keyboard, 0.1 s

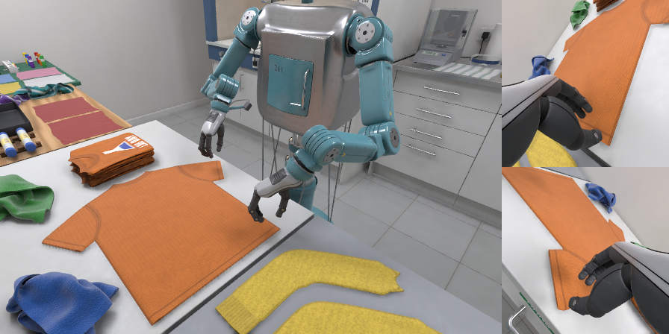R -127 489 864, 0 100 0, -56 0 -83, 32, tips 15 23 124, 21 70 126, 4 70 125. L 46 491 548, 0 100 0, 99 0 17, 32, tips 15 -24 124, 21 -70 126, 4 -71 125. Base. Camera 1364, 0 54 84, 100 0 0

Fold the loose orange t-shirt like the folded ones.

R> f2 L> f1 s1
